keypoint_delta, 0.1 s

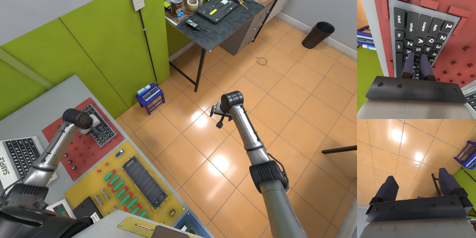R 239 713 300, 0 100 0, -97 0 26, 94. L -456 740 227, -1 100 0, -71 0 -71, 15. Camera 772, 0 93 36, 100 0 0

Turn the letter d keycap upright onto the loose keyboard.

R500500500 L501503501504500504496499495
